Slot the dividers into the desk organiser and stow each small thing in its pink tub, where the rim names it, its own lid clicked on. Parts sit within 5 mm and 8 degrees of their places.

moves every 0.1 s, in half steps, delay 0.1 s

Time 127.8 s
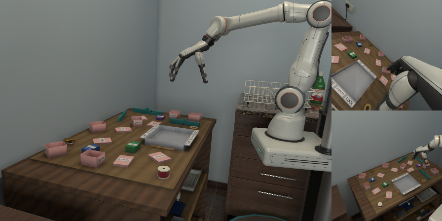C514 R532539578500600500401500514136t521485675i530648677m506649678r482650673l460647646e656463529

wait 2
Ri501500500m501500500r500485502l500497502
Ri503500500m502500500r501441491l502469509
Rm503500500r502416458l509424494
Ri503501500r503429424l511414454
Rr501468434l507445436
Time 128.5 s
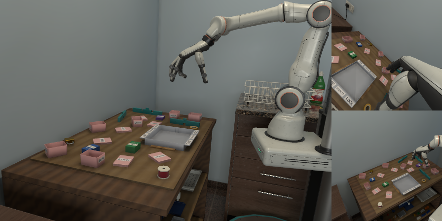C514 R532539578500600500401500514136t521485675i532648677m508649678r483589661l464609655e656463529

Rr501494465l501486451
R500500500r501500492l500502478
Ri500499500r501500497l501501492
R495500504500504500500t500506502i500494501m500494500l501500495
R486502513500512500500t500511502i500489501m500488500
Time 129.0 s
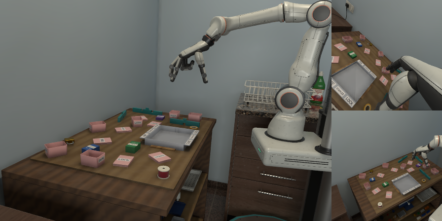C514 R531539578500600500401500514136t521484675i534645678m509649678r486557594l470555586e656463529

R473506522500520500500t500511501i500493499m500488500
R461512529501526502500t500511500m500488500
R455518536501532502500t500509499i500494498m500488500
R451522541501536502500t500511500i500489500m500488500
R451524543504536503500t500512500i500488500m500488500
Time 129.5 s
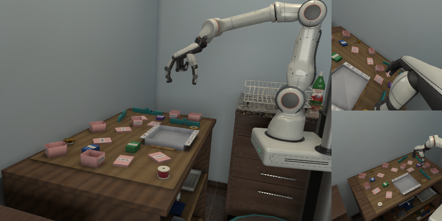C514 R522542586501600500407501537107t522502677i533631678m509629678r486557593l470555585e648462534

R450526543504536503500t500512500i500487500m500488500
R451528543504536503500t500510500i500488500m500488500
R453532546504538503500t500510500i500488500m500488500
R453534546504538503500t500510500i500488500m500488500
R453534546504536503500t500510500i500488500m500488500
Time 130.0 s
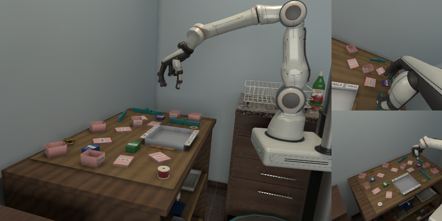C514 R508550598500600501426499567071t522519677i534611678m509610678r486557593l470555585e632462541

R454536548505536502500t500509500i500488500m500488500
R455538550505536502500t500510500i500488500m500488500
R455538550505538502500t500510500i500489500m500495500
R457538549505538502500t500510500i500495500m500495500
R457540551503536501500t500500499i500499500m500499500
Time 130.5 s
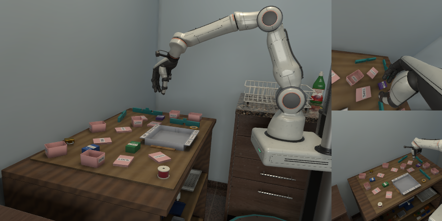C514 R495561612499600503454497589038t522534677i534593678m509594678r486557593l470555585e612468548

R458542553503536501500t500510498i499494499m500492498r500501498l501500498
R459544554504536500500t500502500i500499500m500499500r500500501l501500500
R460544552505536502500t500503501r500500501
R459546554505538502500t500498501i501502501m500502501l500500501
R460546556504536500500t501513497i499493498m500494498r500501498l500500498
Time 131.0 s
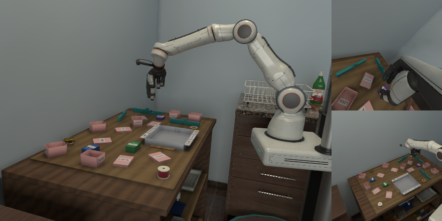C514 R484572625500600504483496598029t522540676i533590678m509591678r486557594l470555584e589481555

R463544553503534501500t500502500i500500499m501500500r500501500l500500501
R465542552503532501500i500502500m500501500r500500501l500500501
R470538545504528500500r500500501
R477532535502522499500
R486520522503514501500
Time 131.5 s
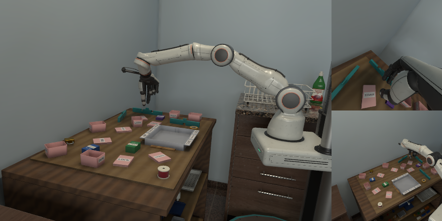C514 R474584639502600506516494599027t522542677i534591678m509591678r486557594l469555585e569507564

R495508509503506501500
hold
hold
hold
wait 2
R504496498
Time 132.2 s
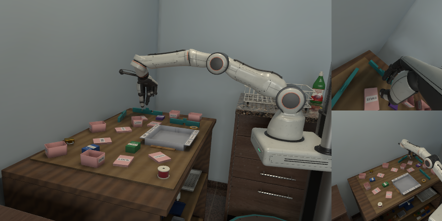C514 R472587642502600507522493597028t521542677i534591678m509591678r486557594l469555585e565517566

hold
hold
hold
B503502496
B512507483
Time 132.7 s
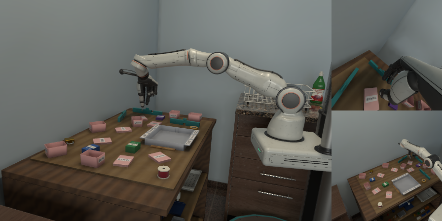C514 R473587642502600507522493597028t521542677i534591678m509591678r486557594l469555585e565517566

B524515465
B534521452
B537522448
B532519454
B523514466
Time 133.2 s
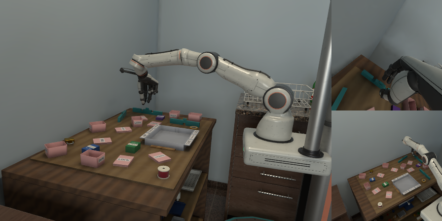C514 R474587662504600507537492593028t521541677i534591678m509591678r486557594l469555585e555517572

B509505485
hold
hold
hold
hold
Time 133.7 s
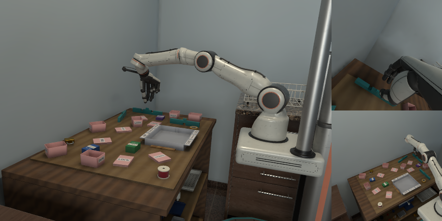C514 R476586669504600506541493591028t521541677i534591678m509591678r486557594l469555585e552516576

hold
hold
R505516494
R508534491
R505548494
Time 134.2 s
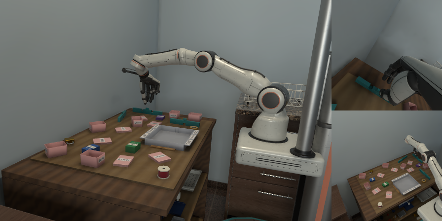C514 R476589668504600506541493591028t521541677i534591678m509591678r486557594l469555585e552516576

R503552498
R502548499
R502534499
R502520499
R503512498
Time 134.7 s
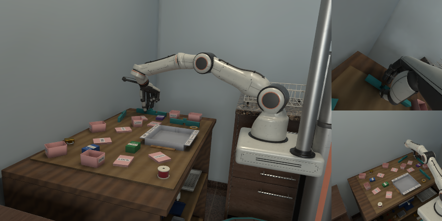C514 R477602667504600506541493591028t521541677i534591678m509591678r486557594l469555585e551518576

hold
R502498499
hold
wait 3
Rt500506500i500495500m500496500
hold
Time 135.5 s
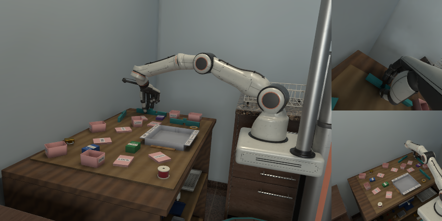C514 R477603667504600506541493591028t521542677i534591678m509591678r486557594l469555585e551519576

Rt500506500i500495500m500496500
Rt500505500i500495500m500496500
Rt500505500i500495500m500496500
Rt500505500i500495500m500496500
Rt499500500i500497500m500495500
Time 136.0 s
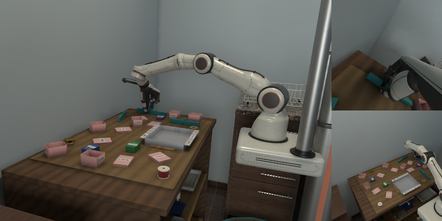C514 R477603667504600506541493591012t522550677i534583678m509584678r486557594l469555585e551519576

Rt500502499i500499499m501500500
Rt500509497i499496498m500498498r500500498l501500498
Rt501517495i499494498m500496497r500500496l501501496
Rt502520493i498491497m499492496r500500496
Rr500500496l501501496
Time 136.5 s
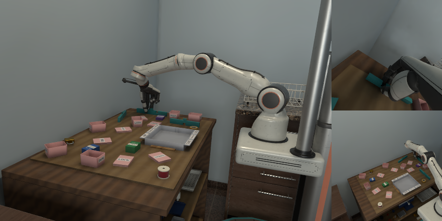C514 R477603667504600506541493591009t521552676i534582678m509583677r486557591l470556582e551519576

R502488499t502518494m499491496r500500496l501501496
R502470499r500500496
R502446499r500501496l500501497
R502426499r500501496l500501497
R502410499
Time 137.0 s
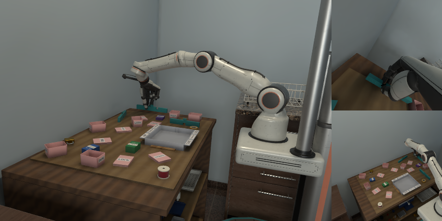C514 R477597667504600507541492591008t521553676i533581678m509583677r486558586l470557577e552516576

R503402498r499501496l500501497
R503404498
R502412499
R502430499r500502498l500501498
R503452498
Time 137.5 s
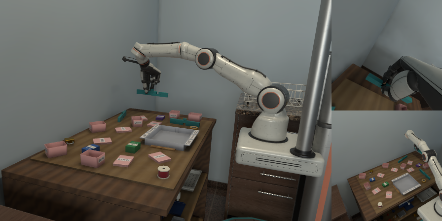C514 R476570667503600507541492591008t521553676i533581678m509583677r486559581l469559573e553513575

R503470498
hold
hold
hold
hold
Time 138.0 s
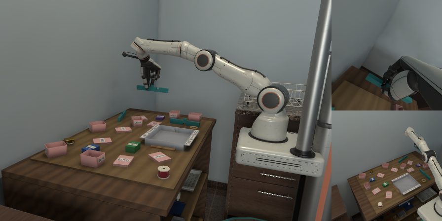C514 R477565667504600506541493591008t521553676i533581678m509583677r486560579l469560572e552515575

hold
hold
R504498499
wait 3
R502502499
R502514499e498518501
R502530499e500532500
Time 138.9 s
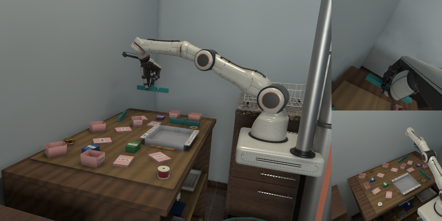C514 R477565668504600507541493591008t521553676i533581678m509583677r486560579l469560572e553515575

R503544498e502536499
R503544498e502536499
R502538499t503517495m499490496r499501500e500538500
R502530499e500538500
R503530498e500538500
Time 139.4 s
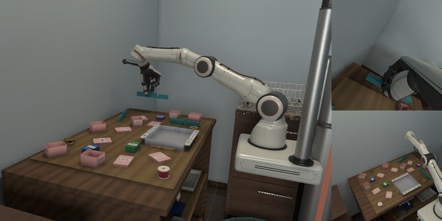C514 R477575668504600506541493591008t521553676i533581678m509583677r486560579l469560572e553523575

R503534498e500540500
R502534499e500540500
R502532499e498538501
R503522498e498540501
R503508498e498532501
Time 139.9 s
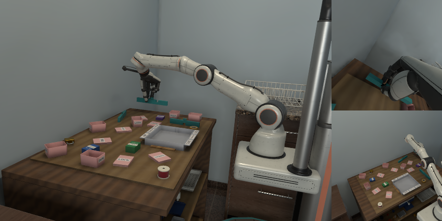C514 R477586668504600507541493591008t521552677i533581678m508583677r485561579l469560572e553533575

hold
hold
hold
hold
R507498485500494500500
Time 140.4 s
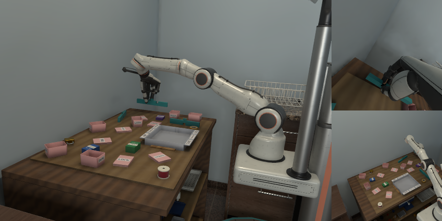C514 R477587667504600507541493591008t521552677i533581678m508583677r485561579l469560572e553537575

R512498472498488501500
R515494457498484501500
R518498447498480501500
R519498441498476501500
R525496432497474500500
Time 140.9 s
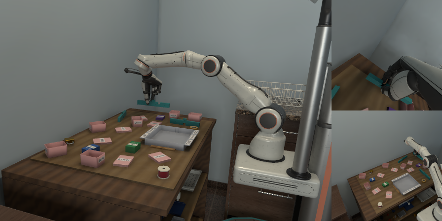C514 R479587661503600506531494595008t521552677i533581678m508583677r485561579l469560572e561518568

R529496422497470500500
R531496413496466501500
R531498413494464499500
R531500410494464499500
R531498410494464499500
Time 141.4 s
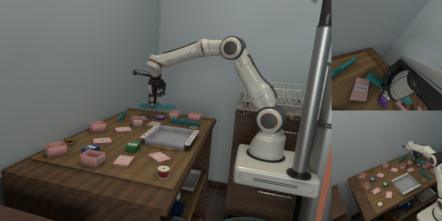C514 R486587637501600504499496600008t521552677i533581678m508583677r485561579l469560572e580498554

R531498410496464498500
R529498412495464496500
R528498413493466498500
R528498413493464498500
R529498412495464496500
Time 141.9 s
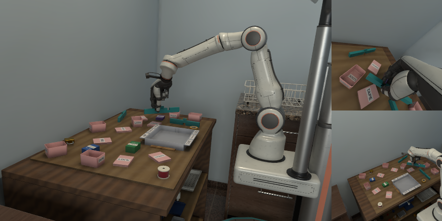C514 R493587612502600502465499594008t521552677i533581678m508583677r485561579l469560572e598488542

R531498410495464496500
R529498412495464496500
R529498412495464496500
R528498413495464496500
R528498413495462496500
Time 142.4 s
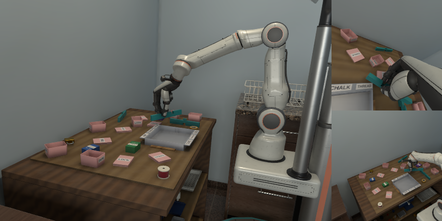C514 R501587590505600501437502578008t521552677i533581678m508583677r485561579l469560572e615484534

R528498413495464496500
R527498411495464496500
R525500412495464496500
R526504414494464495500
R521512430495472496500
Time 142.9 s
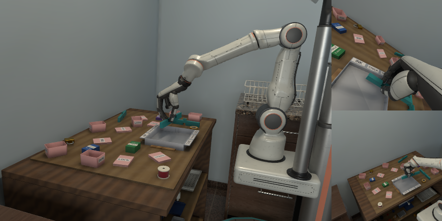C514 R509587563507600502413506548008t521552677i533581678m508583677r485561579l469560572e631484530

R516522451496480498500
R509520471496488498500
hold
hold
hold
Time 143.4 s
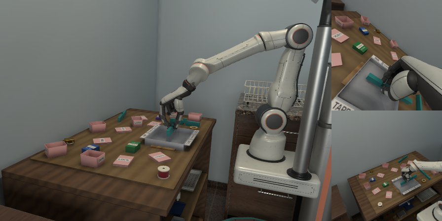C514 R513591551509600501406508533008t521552677i533581678m508583677r485561579l469560572e635485530

hold
hold
hold
R498500501
R497500502
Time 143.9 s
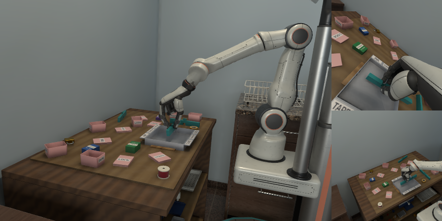C514 R512591551509600501406509533008t521552677i533581678m508583677r485561579l469560572e634485530

Rt502518494i499493498
R501498502
hold
R501498504500502500500t501512496i499495498m500494497
R496494515500508500500t500503499i500499499m500499499
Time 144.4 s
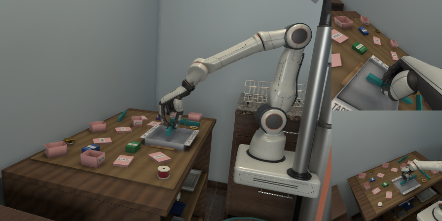C514 R512591551509600501406509533009t521552677i533581678m508583677r485561579l469560572e634485530

R491492529501514502500t500499500i500501500m500501500
R488494544501524502500t500499500i500502500m500501500
R483496555501530502500t500498500i500503500m500502500
R479496563502534503500t500497500i500503500m500503500
R478498565502536503500t500492500i500507500m500507500r500499502l500499502
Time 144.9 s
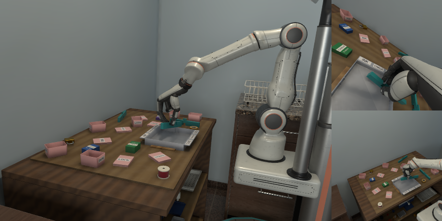C514 R508590562508600499415507551013t521550677i533584678m508585677r485561579l469560572e630484530

R478498565504536505500t500492500r500500505l501496504
R481500566505536504500m500503500r500498505l501498506
R481500566504536502500r500497509l501498508
R480502564506536501500i500501500m501500500r500498507
R478502565507536502500r500501505l501499506
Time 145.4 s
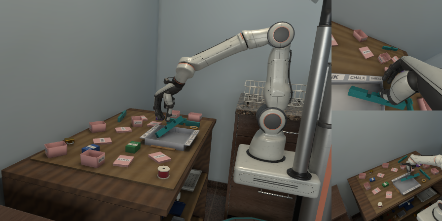C514 R502590580505600497437505578027t522542677i533590678m508591677r486558588l469556580e618484533

R478498565507536502500r500500503l501500502
R480498564506538501500l501500502
R480500564504536502500r500499502
R478500565507536502500r500499502
R479498563507536502500
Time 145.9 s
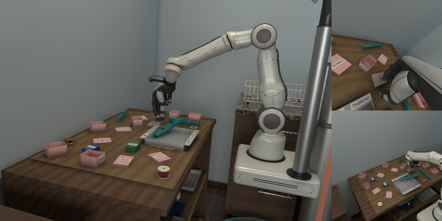C514 R496590598502600499468501595028t521542677i533591678m509591677r486558593l470556584e604486538

R479498563506536501500
R478500565506536501500
R477500564506536501500
R479498563506536501500
R479498563504536499500
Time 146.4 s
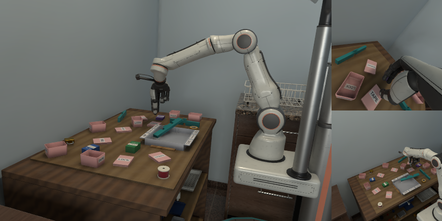C514 R490590616501600503502497600028t521542677i533591678m509591677r486557594l470556584e587492545

R479500563504534499500
R479500563506534501500
R483502557506532501500
R484504546504526499500
R488508531504518499500
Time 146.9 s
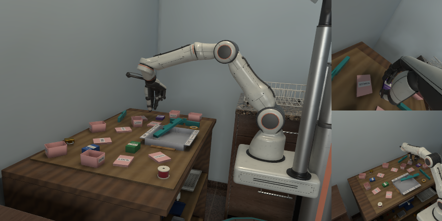C514 R484590633503600506534494594028t521542677i533591678m509591677r486557594l470556584e570503554

R496504515503508500500
hold
hold
R502498499500500500500
hold
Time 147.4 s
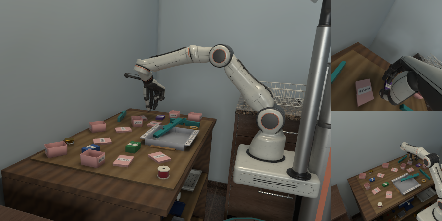C514 R483591636503600507539493592028t521542677i533591678m509591677r486557594l470556584e566508557

hold
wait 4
R509478496496496495500t500496500i500504500m500504500
R517460490490494490500
R523462483487492485500
R526480478480488480500
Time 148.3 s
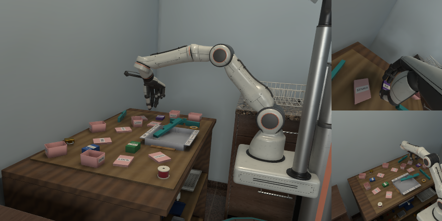C514 R485587634507600503537494593034t521539677i533594678m509594677r486557594l470556584e567507557

R528490474476486478500
R530498473476484478500
R532502472475482479500
R530502470473484480500
R528500470471484481500
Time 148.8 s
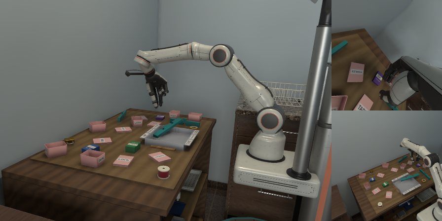C514 R494584627527595485524508597036t521538677i533595678m509595678r486557594l470556584e567508558

R526502468471482481500
R525502469471482484500
R525502469469482485500
R525500469471482487500
R522502469469482488500
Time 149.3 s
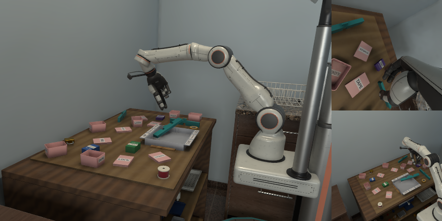C514 R501584618544584469512529595036t521538677i533595678m509595678r486557594l470556584e566510560

R521502467469482488500
R518504470470482490500
R516502471470480492500
R516502471469480495500
R516502471468482496500
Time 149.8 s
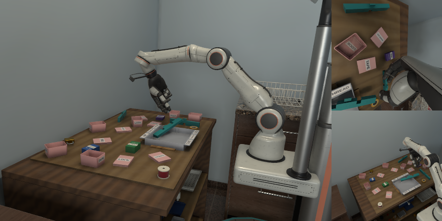C514 R507585608561566456498557582036t521538677i533595678m509595678r486557594l470556584e564512562

R515502469468482496500
R513502473469482498500
R511504475470482500500
R509506476471482501500
R507512480474486502500
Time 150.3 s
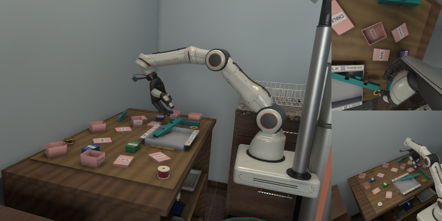C514 R511585600571550451487579560036t521538677i533595678m509595678r486557594l470556584e564513564

R507520485480490503500
R505526489487494502500
R502518493494496502500
R502504499
hold
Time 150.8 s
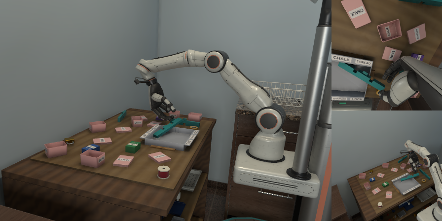C514 R513590596576542450480588544036t521538677i533595678m509595678r486557594l470556584e563515566

hold
R502508496499500498500
R502520493
R502524493496498498500
R505524494
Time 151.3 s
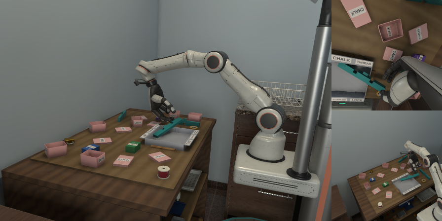C514 R513592595576542450481588544036t521538677i533595678m509595678r486557594l470556584e562516566

R510520490497500500500
R517512485497500500500
R521506485
R521502485
R521498485
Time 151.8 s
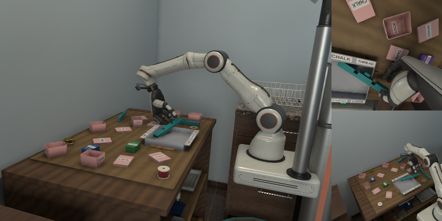C514 R516597592577539449482589541036t521538677i533595678m509595678r486557594l470556584e563515565

R519498486
R511498492
hold
hold
hold
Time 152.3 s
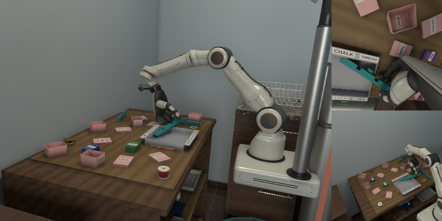C514 R519597590577539449481589541036t521538677i533595678m509595678r486557594l470556584e566511563

Rt500504500i500499500m500498500
Rt500506500i500496500m500496500
Rt500506500m500496500
Rt500505500i500496500m500496500
Rt500504500i500496500m500496500
Rt500504500i500496500m500496500
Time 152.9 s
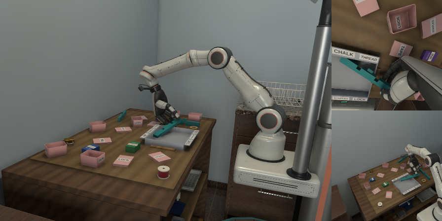C514 R519597590577539449481589541026t521544677i533591678m509591678r486557594l470556584e566511563

Rt500504500i500496500m500496500
Rt500504500i500496500m500496500
Rt500504500i500496500m500496500
Rt500504500i500496500m500495500
Rt499500500i500496500m500501500
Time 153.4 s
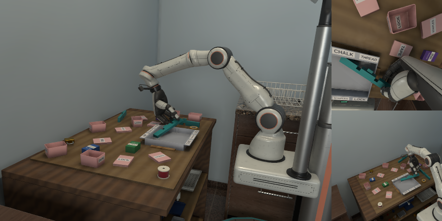C514 R519597590577539449481589541014t522550677i533585678m509585678r486557594l470556584e566511563

Rt500502499i501500500m500499500
Rt501512497i499497499m499496498r500501498l500500499
Rt502521493i498493497m499491496r500500496l501500496
Rt502526491i498489496m499488495r500500496
Rt503524491i498489496m499488495r500500496l501501496
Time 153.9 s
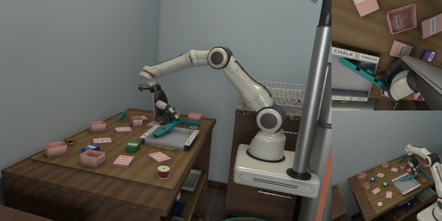C514 R519597590577539449481589541011t521551677i534583678m509584678r486557593l470556584e566511563

Ri498489496m499488495r500500496l501501496
Rr500501496
Rr500501496l500501497
Rr500501496l500501497
R503488500497500502500
